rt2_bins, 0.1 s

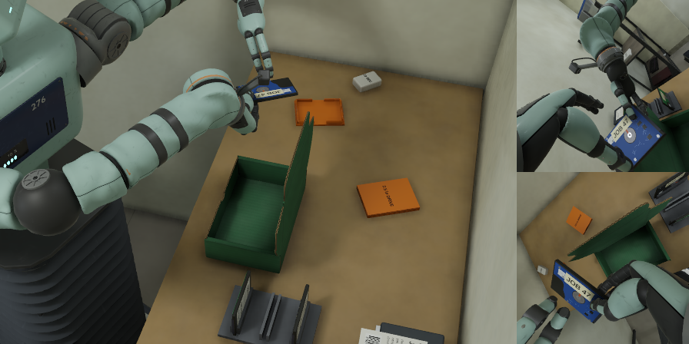R 386 280 313, -44 86 -25, 34 -10 -94, 0, tips 13 32 104, 17 45 105, 1 44 104. L 375 321 363, 34 -10 -94, -69 65 -32, 81, tips 13 8 104, 18 -87 105, 3 -87 105. Base. Camera 958 -495 1211, -38 54 -75, 81 58 0

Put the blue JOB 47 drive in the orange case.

0 128 128 128 128 128 128 254 128 128 128 128 128 128 128 128 128 130 127 123 125 133 128 0 128 128 128 128 128 128 128 128 128 128 128 128
